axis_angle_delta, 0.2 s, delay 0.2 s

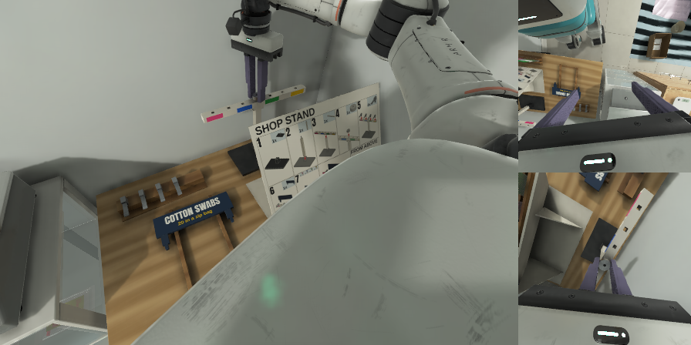R 537 -467 236, 1 0 -100, 100 7 1, 25. L 329 175 462, 0 0 -100, 0 100 0, 128. Base. Head -46 50. Camera 124 -55 574, 45 -46 -76, -72 -70 0

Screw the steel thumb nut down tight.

right position: 0.0 0.0 -0.1; rotation: 0.01 0.01 -1.00 52.6; gripper: 1.9
left position: 0.0 0.0 0.0
base: 0.0 0.0 0.0
